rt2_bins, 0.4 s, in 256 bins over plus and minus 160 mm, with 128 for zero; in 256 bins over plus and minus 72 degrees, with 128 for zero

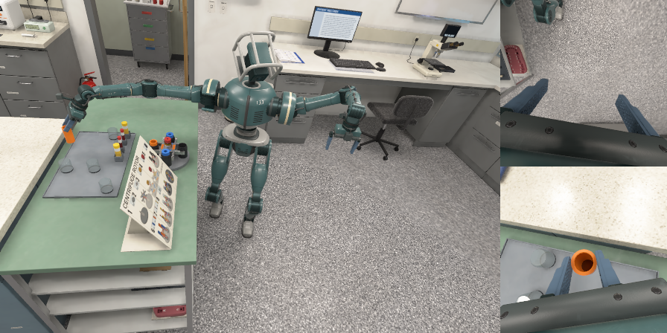R 362 -866 165, 37 -49 -79, -79 -61 1, 38. L 335 473 285, 0 0 -100, 0 100 0, 110. Base. Camera 1439 50 1034, -76 1 -65, -10 99 13

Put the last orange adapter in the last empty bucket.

0 128 128 128 128 128 128 190 128 128 128 128 128 128 0 62 112 128
